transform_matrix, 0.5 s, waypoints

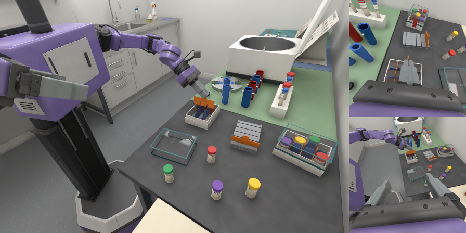R 350 -246 337, 36 74 -57, 91 -40 6, 94. L 578 136 123, 72 -23 -65, -30 -95 0, 1. Camera 643 -481 482, -25 76 -61, 96 26 -6
right matrix: 0.183 0.914 0.362 0.350 0.542 -0.402 0.738 -0.246 0.820 0.061 -0.569 0.337; gripper: 0.094
left matrix: 0.624 -0.300 0.721 0.578 -0.197 -0.954 -0.227 0.136 0.756 0.000 -0.655 0.123; gripper: 0.001

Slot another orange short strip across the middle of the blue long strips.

right matrix: 0.183 0.914 0.363 0.350 0.542 -0.402 0.738 -0.246 0.820 0.062 -0.569 0.337
left matrix: 0.626 -0.301 0.719 0.577 -0.197 -0.954 -0.227 0.136 0.754 0.001 -0.657 0.116; gripper: 0.000
